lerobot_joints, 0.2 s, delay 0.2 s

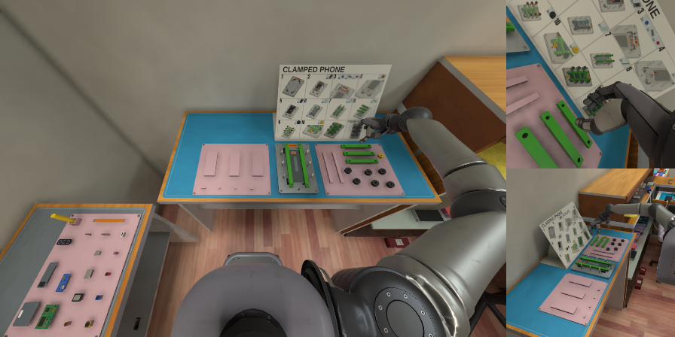R joints 88 69 82 66 -74 -46 -20, 576 -426 87, 0 1 -100, 98 18 0, 25, tips 12 21 104, 20 58 106, 5 58 105, -8 34 55. Torso joints 830. Base. Head 0 59. Camera 118 -3 602, 52 0 -86, 0 -100 0
{"j1.pos": 87.9, "j2.pos": 68.8, "j3.pos": 82.3, "j4.pos": 65.5, "j5.pos": -74.3, "j6.pos": -45.5, "j7.pos": -19.8, "grip.pos": 31, "thumb_x.pos": 12.3, "thumb_y.pos": 20.7, "thumb_z.pos": 104.2, "index_x.pos": 19.7, "index_y.pos": 58.3, "index_z.pos": 105.6, "middle_x.pos": 5.3, "middle_y.pos": 58.2, "middle_z.pos": 105.2, "ring_x.pos": -8.1, "ring_y.pos": 34.0, "ring_z.pos": 55.3, "t1.pos": 829.8, "forward.pos": 0.0, "left.pos": 0.0, "turn_left.pos": 0.0, "pan.pos": 0.1, "tilt.pos": 59.0}

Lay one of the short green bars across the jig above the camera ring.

{"j1.pos": 80.9, "j2.pos": 64.8, "j3.pos": 83.0, "j4.pos": 57.5, "j5.pos": -77.8, "j6.pos": -38.5, "j7.pos": -11.7, "grip.pos": 31, "thumb_x.pos": 12.4, "thumb_y.pos": 21.1, "thumb_z.pos": 104.6, "index_x.pos": 19.7, "index_y.pos": 57.9, "index_z.pos": 105.4, "middle_x.pos": 5.3, "middle_y.pos": 58.3, "middle_z.pos": 105.1, "ring_x.pos": -8.2, "ring_y.pos": 34.2, "ring_z.pos": 54.8, "t1.pos": 833.9, "forward.pos": -0.2, "left.pos": 0.2, "turn_left.pos": 0.0, "pan.pos": 0.1, "tilt.pos": 59.0}
